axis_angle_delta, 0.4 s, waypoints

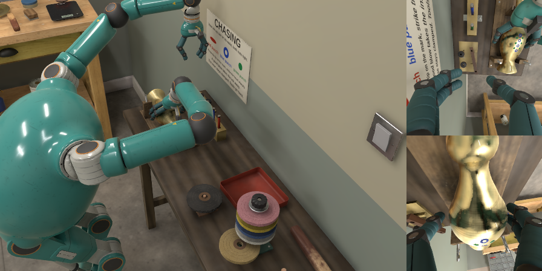R 461 135 69, -7 53 -85, -99 4 11, 111, tips 0 -63 146, 12 65 147, -12 65 147. L 606 210 261, 0 -1 -100, -100 2 0, 43, tips 0 31 145, 12 -30 146, -12 -30 146. Base. Camera 3 -1144 1092, 33 69 -64, 90 -43 1

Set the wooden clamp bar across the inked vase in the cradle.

right position: 0.3 -1.1 4.2; rotation: -0.84 0.53 -0.12 0.3; gripper: 11.4; thumb: 0.0 -0.2 0.0; index: 0.0 0.0 0.0; middle: 0.0 -0.1 0.0
left position: 0.0 0.0 0.0; gripper: 4.4; thumb: 0.0 0.0 0.0; index: 0.0 0.0 0.0; middle: 0.0 0.0 0.0
base: 0.0 0.0 0.0
